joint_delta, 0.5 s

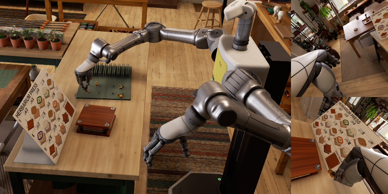R joints 69 49 -68 87 71 -50 19, 780 -166 141, 1 0 -100, 81 58 0, 0, tips 17 44 134, 17 59 136, 7 49 68, -11 47 61. L joints 127 130 -102 99 -87 80 -172, 403 615 408, 0 0 -100, -97 -26 0, 104, tips 9 10 133, 25 -112 135, 6 -113 135, -11 -113 131. Torso joints 728. Base. Camera 507 1358 1107, -3 -83 -55, -100 0 6

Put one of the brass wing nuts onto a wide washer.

R511448503476548502402500t501512495i502487495m500500500r500500500 L500500501501500501501500 B500500500
